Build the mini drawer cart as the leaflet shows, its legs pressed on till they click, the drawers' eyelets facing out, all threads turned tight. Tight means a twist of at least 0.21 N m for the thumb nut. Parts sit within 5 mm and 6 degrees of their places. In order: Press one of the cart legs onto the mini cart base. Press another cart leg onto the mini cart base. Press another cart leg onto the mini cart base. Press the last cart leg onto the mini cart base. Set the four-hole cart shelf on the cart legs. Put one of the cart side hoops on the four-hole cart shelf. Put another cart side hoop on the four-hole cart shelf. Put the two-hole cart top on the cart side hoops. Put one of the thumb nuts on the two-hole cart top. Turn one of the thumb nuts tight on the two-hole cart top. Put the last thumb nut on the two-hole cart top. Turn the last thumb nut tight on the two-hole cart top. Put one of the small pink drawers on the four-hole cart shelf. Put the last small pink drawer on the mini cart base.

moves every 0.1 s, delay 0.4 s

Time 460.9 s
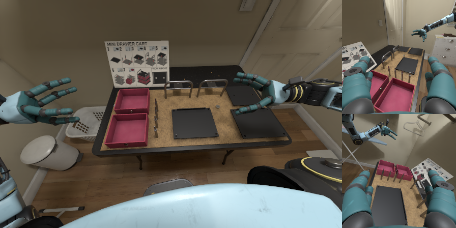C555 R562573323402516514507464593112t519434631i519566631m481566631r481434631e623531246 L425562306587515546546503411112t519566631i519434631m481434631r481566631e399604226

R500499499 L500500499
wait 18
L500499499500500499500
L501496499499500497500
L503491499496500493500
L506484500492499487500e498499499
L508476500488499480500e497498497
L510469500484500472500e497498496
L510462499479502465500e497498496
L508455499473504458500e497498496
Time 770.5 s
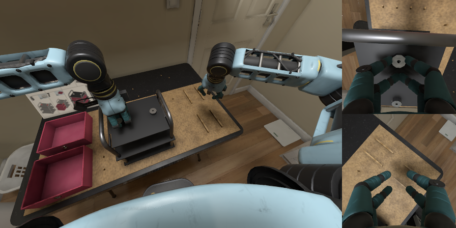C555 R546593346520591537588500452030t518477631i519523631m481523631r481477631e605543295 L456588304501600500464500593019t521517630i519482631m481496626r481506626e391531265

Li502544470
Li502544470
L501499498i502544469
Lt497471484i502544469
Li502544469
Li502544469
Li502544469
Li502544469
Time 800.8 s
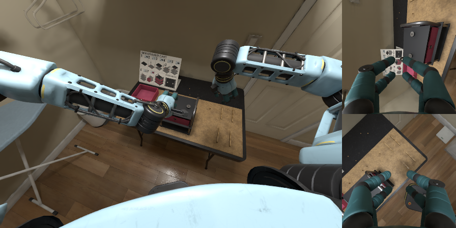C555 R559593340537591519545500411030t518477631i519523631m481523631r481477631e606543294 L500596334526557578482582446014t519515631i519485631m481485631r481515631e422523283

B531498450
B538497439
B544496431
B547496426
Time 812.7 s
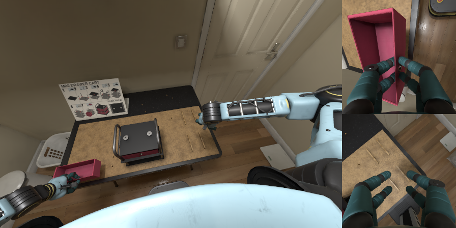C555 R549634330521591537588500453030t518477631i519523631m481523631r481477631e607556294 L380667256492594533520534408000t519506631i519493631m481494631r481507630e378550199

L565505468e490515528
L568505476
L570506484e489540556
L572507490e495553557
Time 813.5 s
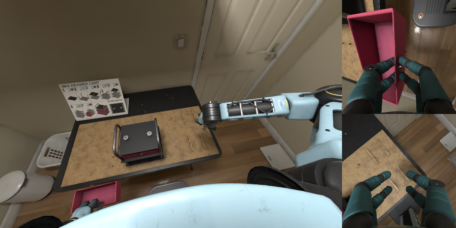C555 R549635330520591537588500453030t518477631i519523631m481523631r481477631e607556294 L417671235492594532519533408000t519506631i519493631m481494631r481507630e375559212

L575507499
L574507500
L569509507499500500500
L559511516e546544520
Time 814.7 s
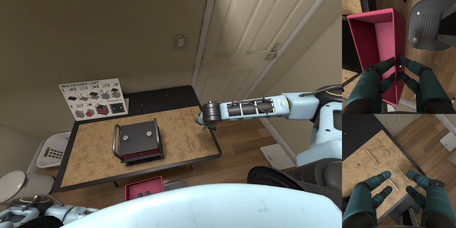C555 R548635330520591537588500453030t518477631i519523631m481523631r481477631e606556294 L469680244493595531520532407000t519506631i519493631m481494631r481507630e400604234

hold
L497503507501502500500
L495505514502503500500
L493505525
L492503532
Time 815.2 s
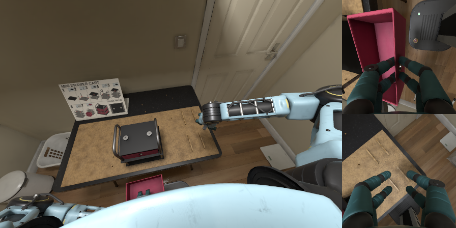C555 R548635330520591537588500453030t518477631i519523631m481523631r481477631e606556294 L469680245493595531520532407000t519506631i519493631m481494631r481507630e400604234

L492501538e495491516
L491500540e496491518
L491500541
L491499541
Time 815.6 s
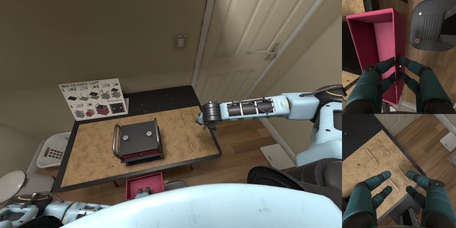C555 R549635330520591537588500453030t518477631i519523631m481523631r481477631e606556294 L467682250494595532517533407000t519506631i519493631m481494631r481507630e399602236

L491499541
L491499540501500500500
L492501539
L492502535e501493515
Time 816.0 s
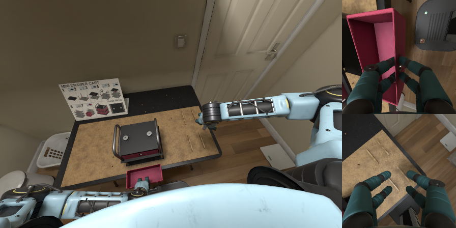C555 R549634330520591537588500453030t518477631i519523631m481523631r481477631e606556294 L465682262494595532517533407000t519506631i519493631m481494631r481507630e398599241

L494504529
L496505520
L498504512
L499502505t500485492i500527483m500523486r500476486
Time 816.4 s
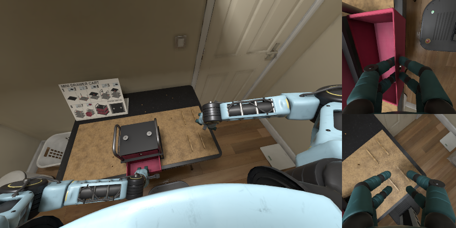C555 R549634329520591537588500453030t518477631i519523631m481523631r481477631e606556294 L462682275494594532517533407000t519506631i519493631m481494631r481507630e397597245

hold
hold
hold
hold
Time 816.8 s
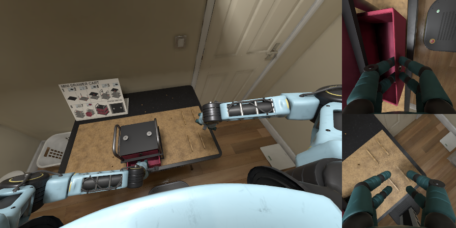C555 R549635329520591537588500453030t518477631i519523631m481523631r481477631e606556294 L460684281494594533517533407000t519506631i519493631m481494631r481507630e398597248

hold
L499500499
hold
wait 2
L500500499t500488495i500521488m500518490r500482490
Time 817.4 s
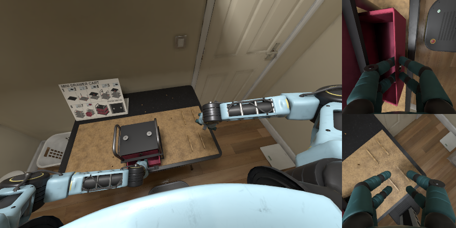C555 R549635329520591537588500453030t518477631i519523631m481523631r481477631e606556294 L460684282494594533517533407000t519506631i519493631m481494631r481507630e398597248

Lt500496498i500507496m500506497r500494497
Lt500501500i500499500m500499500r500501500
Lt500503500i500497500m500497500r500503500
Lt500505500i500495500m500495500r500505500
Lt500508500i500493500m500492500r500508500
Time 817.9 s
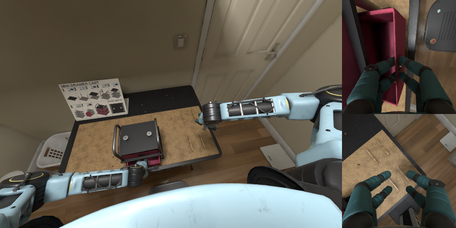C555 R549635329520591537588500453030t518477631i519523631m481523631r481477631e606556294 L460684282494594533517533407000t519506631i519493631m481494631r481507630e398597248

hold
Lt500504500m500496500r500504501
L500498499i500499500
L500489499
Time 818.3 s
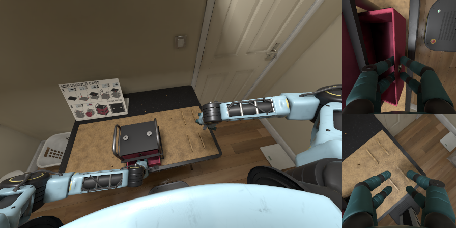C555 R549635329520591537588500453030t518477631i519523631m481523631r481477631e606556294 L460684282494594533517533407007t519511631i519488631m481489631r481512631e398597248

L500480497
L502477487
L504482476501500501500
L504492474505500502500
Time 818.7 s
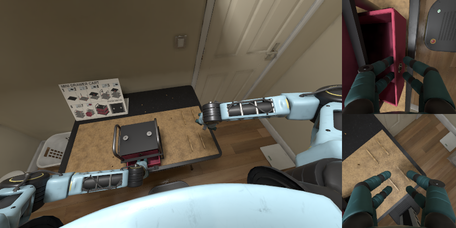C555 R549635329520591537588500453030t518477631i519523631m481523631r481477631e606556294 L460683282494594533517533407015t519515631i519484631m481485631r481516631e397596248

L504502478509500502500
L503508486513499502500
L502510492514499502500e509511493
L501511496515499502500
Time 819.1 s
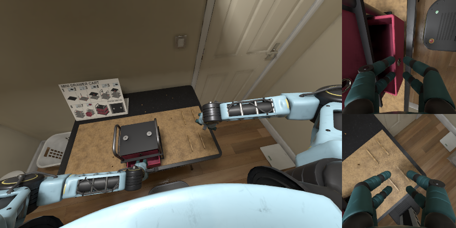C555 R549635329520591537588500453030t518477631i519523631m481523631r481477631e606556294 L461677277494594534517535408015t519515631i519485631m481485631r481516631e396596245

L500511497515500503500
L500512497515500503500
L500512497514500503500
L500512497514500503500
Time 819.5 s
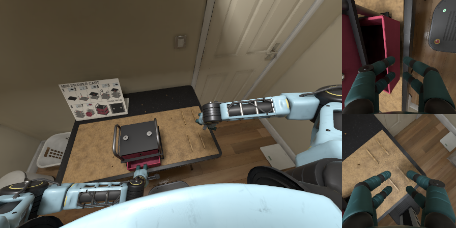C555 R549635330520591537588500453030t518477631i519523631m481523631r481477631e606556294 L462680274491588547517548414015t519515631i519485631m481485631r481516631e398599242

L501512497514499503500
L500512497515499503500
L501512497515499502500
L500512497515500502500
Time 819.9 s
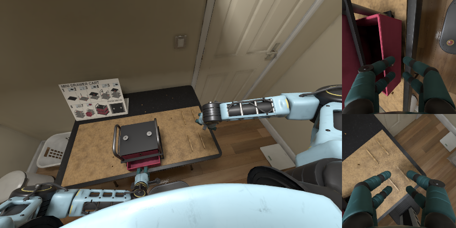C555 R549635330520591537588500453030t518477631i519523631m481523631r481477631e606556294 L462684274488579560515561422015t519515631i519485631m481485631r481516631e402603240

L500512497514500502500
L500511498513500502500e518511497
L500509497511500502500
hold
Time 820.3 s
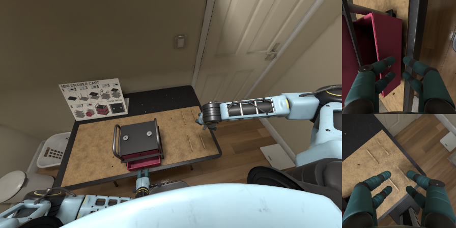C555 R548635330520591537588500453030t518477631i519523631m481523631r481477631e606556294 L462688274485568571514573433015t519515631i519485631m481485631r481516631e407607237

L500503499504500501500
hold
hold
L500500499
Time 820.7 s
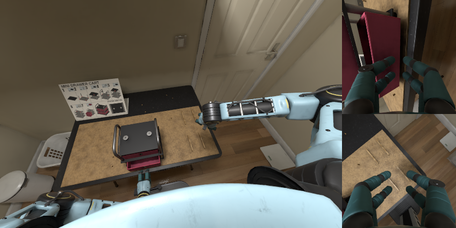C555 R548635330520591537588500453030t518477631i519523631m481523631r481477631e606556294 L462690273484558580512581443015t519515631i519485631m481485631r481516631e412611236

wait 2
L499499504
L498499509
L496499515
L496500517
L495500519
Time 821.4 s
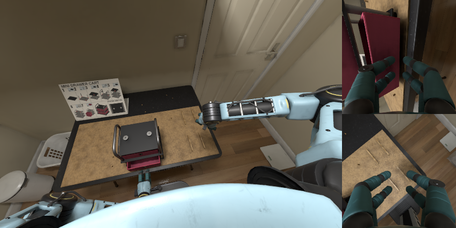C555 R548635330520591537588500453030t518477631i519523631m481523631r481477631e606556294 L462691273483557580512582444015t519515631i519485631m481485631r481516631e413611236

L495500520
L494499521
L494499521
L495499520
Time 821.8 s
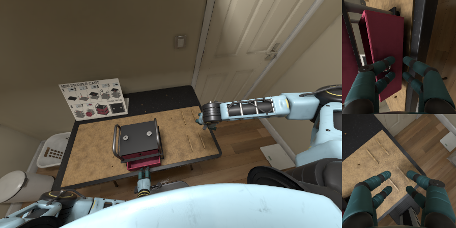C555 R548635330520591537588500453030t518477631i519523631m481523631r481477631e606556294 L461691278483557580512582444014t519515631i519485631m481485631r481516631e412610238

L496499517e500497510
L497500514
L497500511
L498500507
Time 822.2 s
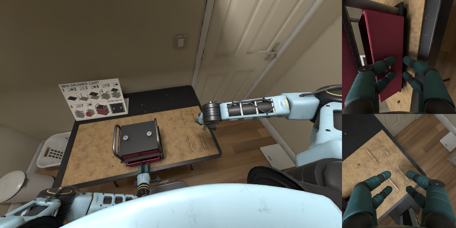C555 R548635330520591537588500453030t518477631i519523631m481523631r481477631e606556294 L459691285483557580512582444014t519515631i519485631m481485631r481516631e411609240

hold
hold
hold
hold
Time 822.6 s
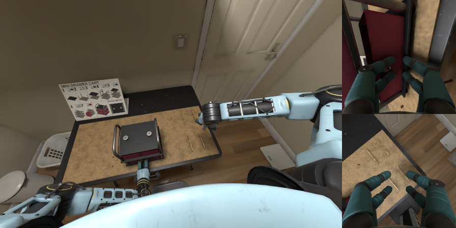C555 R548635330520591537588500453030t518477631i519523631m481523631r481477631e606556294 L458691289483557580512582444014t519515631i519485631m481485631r481516631e411608242

L502496488t500512500i500486500m500487500r500511500
L504491476t500518500i500476499m500477500r500517500
L506481465i500479499
L507471463i500490500m500489500e489497489
L506467468m500498500e489496492
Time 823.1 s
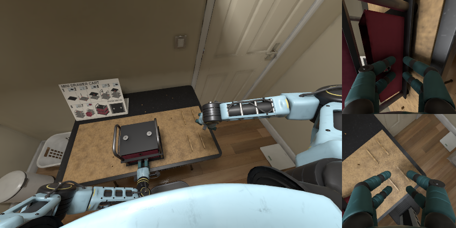C555 R548635330520591537588500453030t518477631i519523631m481523631r481477631e606556294 L458691290483557580512582444014t519516631i519486631m481485631r481516631e411608242

L505470475i500502500
L502480484
Li500501500
hold
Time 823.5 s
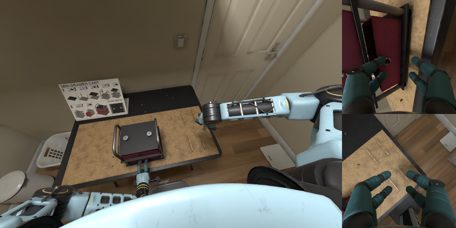C555 R549635330520591537588500453030t518477631i519523631m481523631r481477631e606556294 L460685280484558580512582444051t519533631i519465631m481465631r481532632e407607239

hold
L500499499
hold
hold
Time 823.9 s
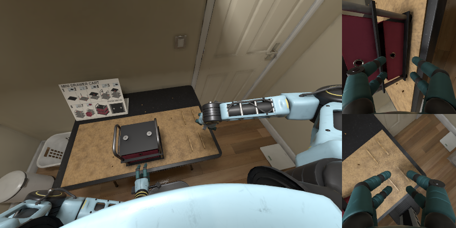C555 R548635330520591537588500453030t518477631i519523631m481523631r481477631e606556294 L461678275484557580512582444050t519533631i519467631m481466631r481532632e406607237

hold
hold
hold
L500500499
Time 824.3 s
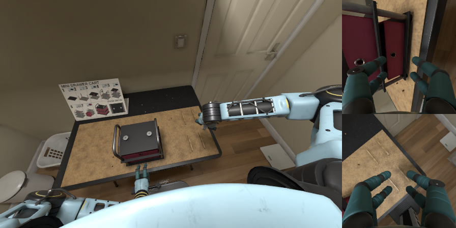C555 R548635330520591537588500453030t518477631i519523631m481523631r481477631e606556294 L461678275483557580512582444050t519533631i519467631m481466631r481532632e406607237

hold
hold
hold
hold
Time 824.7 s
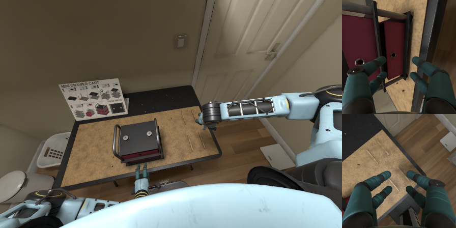C555 R548635330520591537588500453030t518477631i519523631m481523631r481477631e606556294 L461678275483557580512582444050t519533631i519467631m481466631r481532632e406607237

done
